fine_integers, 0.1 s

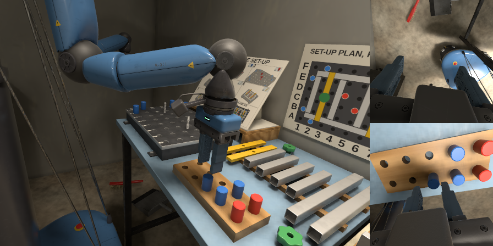R 321 -482 95, 0 1 -100, -5 -100 -1, 36. L 433 464 132, 0 0 -100, 0 -100 0, 94. Base. Camera 35 -772 331, 54 77 -34, 83 -55 9
32109,-48171,9543,-31306,723,-13,3585,43303,46362,13205,31415,1,-1,9400,0,0,0

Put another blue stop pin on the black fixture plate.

31975,-48478,8578,-31387,733,13,3584,43327,46423,13159,31416,3,-8,9400,-1,0,0
